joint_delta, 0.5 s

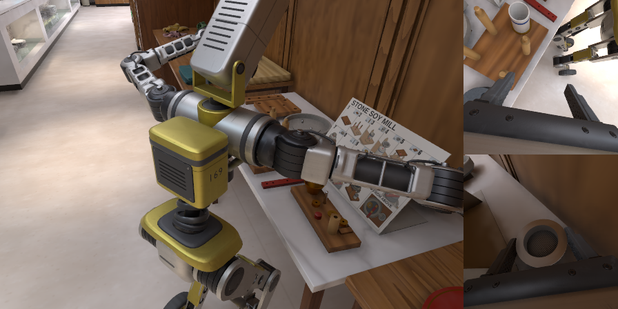R joints 83 70 -121 60 7 38 -104, 544 -491 40, 72 42 -54, 51 -86 1, 81. L joints 104 74 -86 100 -54 98 -70, 378 292 263, -12 -48 -87, -97 25 0, 87. Torso joints 319. Base. Camera -486 -469 697, 66 53 -54, 63 -78 1

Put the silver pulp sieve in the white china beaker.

R645682487601287562634490 B500500500
